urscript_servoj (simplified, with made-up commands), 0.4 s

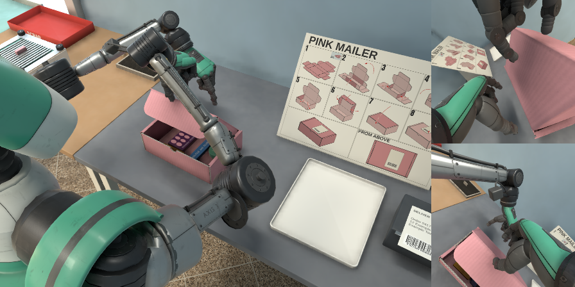R joints 79 14 -52 106 37 -104 50, 525 30 213, 5 1 -100, 97 22 6, 32, tips 15 14 124, 15 79 125, 7 44 74, -10 40 66, -21 39 60. L joints 89 11 -59 40 97 -87 -63, 630 41 109, -10 -2 -99, -1 100 -2, 62, tips 15 6 124, 15 -99 125, 7 -43 74, -10 -41 66, -21 -39 60. Torso joints 195. Base. Camera -38 -479 783, 57 40 -72, 54 -84 -5
right: servoj([1.3725, 0.2496, -0.9018, 1.8506, 0.6500, -1.8136, 0.8723])
right: rq_move(170)
right: set_thumb([0.015, 0.014, 0.124])
right: set_index([0.015, 0.079, 0.125])
right: set_middle([0.007, 0.044, 0.074])
right: set_ring([-0.010, 0.040, 0.066])
right: set_little([-0.021, 0.039, 0.060])
left: servoj([1.5538, 0.1953, -1.0234, 0.6895, 1.6930, -1.5154, -1.0993])
left: rq_move(89)
left: set_thumb([0.015, 0.006, 0.124])
left: set_index([0.015, -0.099, 0.125])
left: set_middle([0.007, -0.043, 0.074])
left: set_ring([-0.010, -0.041, 0.066])
left: set_little([-0.021, -0.039, 0.060])
set_torso([0.195])
set_base([0.000, 0.000, 0.0000])

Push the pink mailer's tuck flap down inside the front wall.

right: servoj([1.3669, 0.2568, -0.8956, 1.8591, 0.6520, -1.8090, 0.8727])
right: rq_move(169)
right: set_middle([0.007, 0.044, 0.073])
left: servoj([1.4626, 0.2175, -1.0718, 0.7668, 1.6924, -1.4375, -1.1389])
left: rq_move(90)
left: set_little([-0.021, -0.039, 0.059])
set_base([0.000, 0.000, 0.0001])
